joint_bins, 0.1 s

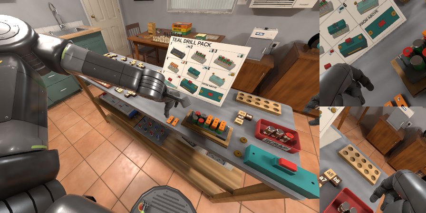R joints 96 72 -61 119 73 -94 52, 458 -335 151, 0 0 -100, 98 -17 0, 21, tips 15 21 124, 15 73 126, 7 43 74, -10 40 66, -21 39 60. L joints 130 37 -119 125 67 -56 80, 453 86 48, 1 0 -100, -95 30 -1, 39, tips 15 -10 125, 15 -84 125, 6 -43 74, -10 -41 66, -21 -39 59. Torso joints 213. Base. Head 18 40. Camera 133 26 418, 64 24 -73, 31 -95 -4

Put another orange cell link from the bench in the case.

128 128 128 128 128 128 128 57 128 128 128 128 128 128 128 128 128 128 128 128 128 128 128 125 128 127 129 123 128 131 104 128 128 128 128 128 128 128 128 128 128 128 128 128 128 128 128 128 128 128 128 128
